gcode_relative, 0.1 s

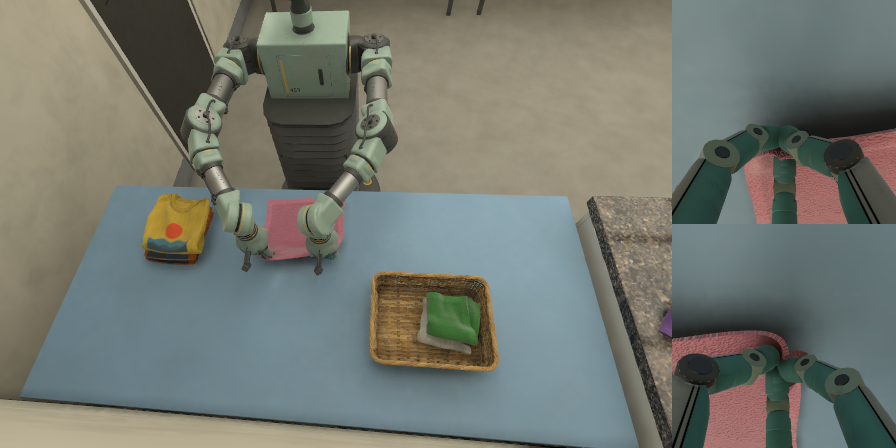R 631 -109 844, -7 0 -100, -47 -88 3, 3, tips 0 -13 145, -2 5 145, -11 0 144. L 631 92 844, -7 0 -100, 50 -87 -4, 1, tips 0 2 147, 5 -6 148, -15 -8 145. Base. Camera 1082 226 1835, -49 -10 -87, -8 99 -7

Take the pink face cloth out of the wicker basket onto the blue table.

T1 G91 G1 X0.0 Y0.0 Z0.0 A0.0 B0.0 C0.0 S35.9
T2 G91 G1 X0.0 Y0.0 Z0.0 A0.0 B0.0 C0.0 S45.5
